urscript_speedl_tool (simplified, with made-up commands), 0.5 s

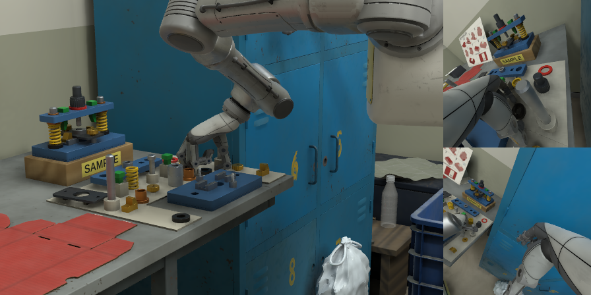R 209 154 1771, 7 99 -14, -84 14 52, 104, tips 9 -10 133, 25 112 135, 7 113 135, -11 113 131. L -42 462 1597, -3 100 8, 99 2 16, 26, tips 15 -22 122, 17 -81 124, 7 -47 80, -11 -43 71. Camera 466, 0 25 97, 100 1 0

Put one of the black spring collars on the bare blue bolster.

right: speedl(in_tool([0.000, 0.000, 0.000, 0.00, 0.00, 0.00]), a=5)
right: rq_move(0)
right: set_thumb([0.000, 0.000, 0.000])
right: set_index([0.000, 0.000, 0.000])
right: set_middle([0.000, 0.000, 0.000])
right: set_ring([0.000, 0.000, 0.000])
left: speedl(in_tool([0.001, 0.000, 0.002, 0.00, 0.00, -0.01]), a=5)
left: rq_move(206)
left: set_thumb([0.003, -0.009, -0.001])
left: set_index([0.002, 0.010, -0.001])
left: set_middle([0.000, 0.000, 0.000])
left: set_ring([0.000, 0.000, 0.000])
